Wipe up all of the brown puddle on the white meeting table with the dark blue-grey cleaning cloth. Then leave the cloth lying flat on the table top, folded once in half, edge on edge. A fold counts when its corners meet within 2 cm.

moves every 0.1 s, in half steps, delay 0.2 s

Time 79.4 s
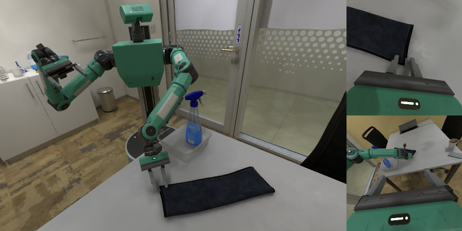C531 R388558427576543451440516421110e310610493 L482642350521577439405501469023e514566459

L507502505
L507500505500500500493
L507500505501500503493
L503502503
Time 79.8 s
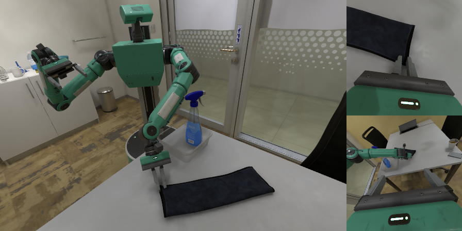C531 R388558427576543451440516421110e310609493 L483642351521576439405501469005e515565460

hold
hold
hold
L501500503
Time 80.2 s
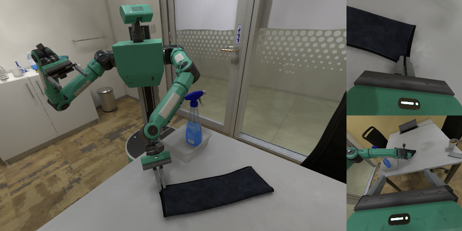C531 R388558427576543451440516421110e309609493 L483642351520577439405500469005e515565460

hold
hold
hold
hold
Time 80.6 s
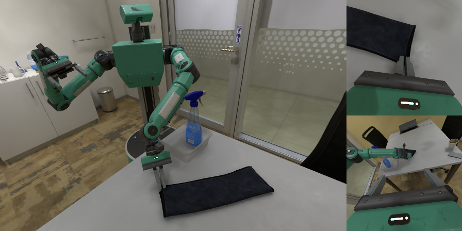C531 R388558427576543451440516421110e310610493 L483642351520577439405500469005e515565460

hold
hold
hold
hold
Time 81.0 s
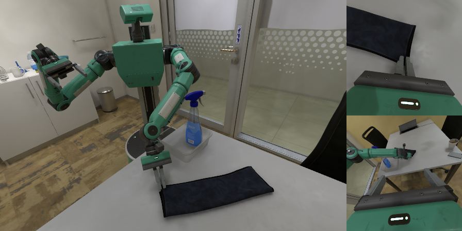C531 R388558427576543451440516421110e310609493 L483642351520577439405500469005e515565460

hold
hold
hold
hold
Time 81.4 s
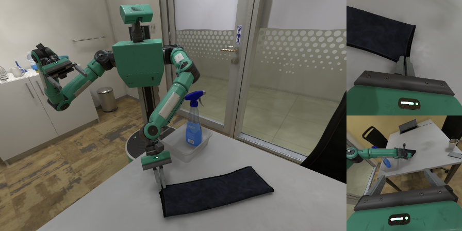C531 R388558427576543451440516421110e310609493 L483642351520577439405500469005e515565460

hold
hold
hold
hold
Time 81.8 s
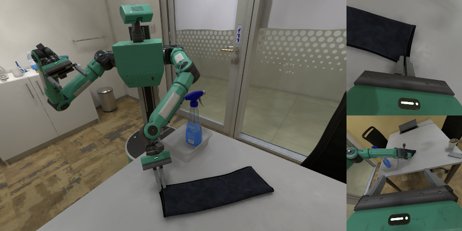C531 R388558427576543451440516421110e310610493 L483642351520577439405500469005e515565460

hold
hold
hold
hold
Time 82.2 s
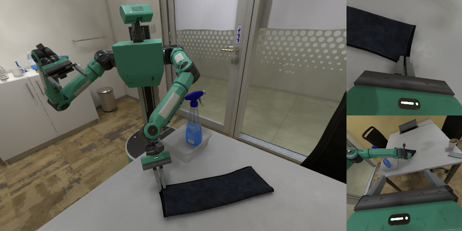C531 R388558427576543451440516421110e310610493 L483642351520577439405500469005e515565460

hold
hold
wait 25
L509480495500498500500
L515458485
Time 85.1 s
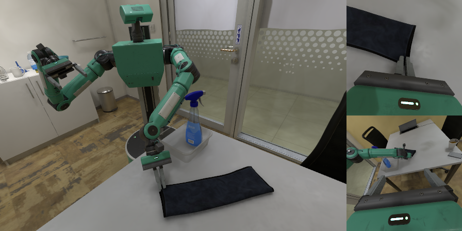C531 R388558427576543451440516421110e310610493 L483642351520577439405500469005e515565460

L522446473498498499500
L525448467
L528454464498500499500
L528458464496500500500
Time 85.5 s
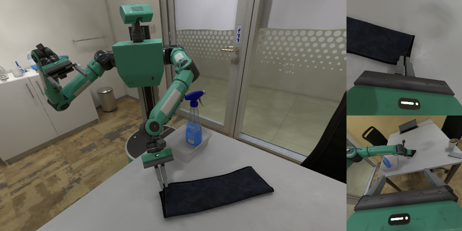C531 R388558427576543451440516421110e309609493 L487633345521576439405501468005e513563459

L518474477
hold
hold
hold
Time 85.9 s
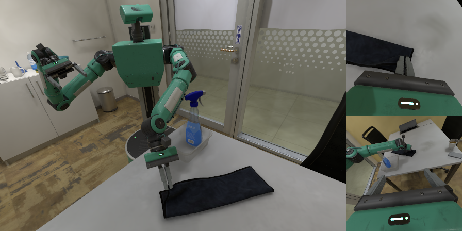C531 R388558427576543451440516421110e309609493 L490627339521575438405500468005e511564459

L503496503
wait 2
L510474491498500499500
L519452480494500498500
L523442477493502497500
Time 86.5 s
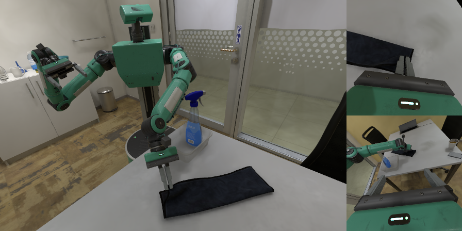C531 R388558427576543451440516421110e309609493 L491627339521575438405500468005e510564459

L522442479493502497500
L522440479490502498500
L520444483488504497500
L514462493
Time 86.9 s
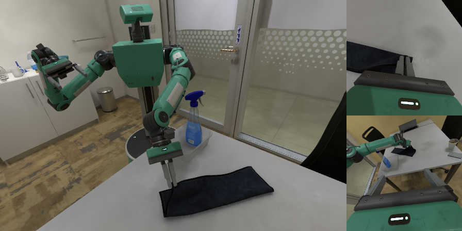C531 R388558427576543451440516421110e309609493 L495615333522572434405500468005e509561459

hold
L500498504498500499500
hold
hold
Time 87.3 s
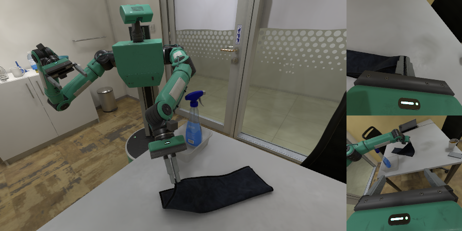C531 R388558427576543451440516421110e309609493 L497609331522568430405500470005e510559459

L503496503
hold
hold
hold
